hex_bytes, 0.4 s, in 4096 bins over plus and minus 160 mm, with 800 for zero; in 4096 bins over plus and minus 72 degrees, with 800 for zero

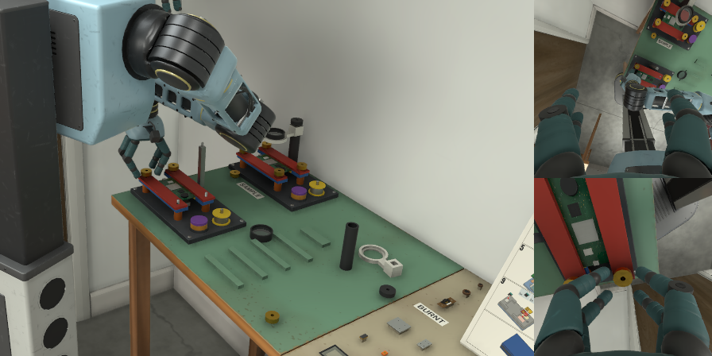R -228 691 1383, 0 100 0, -90 0 -43, 32, tips 19 -25 131, 19 24 131, -19 23 131, -19 -23 131. L -232 321 1450, 0 100 0, 86 0 -50, 112, tips 19 66 131, 19 -66 131, -19 -66 131, -19 66 131. Base. Camera 759, 4 45 89, 100 -8 0

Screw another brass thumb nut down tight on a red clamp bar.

82B84F7FE8027FD289B4D800800800800800800800800800800800800800800800800800800000800800800800800800800800800800800800800800800
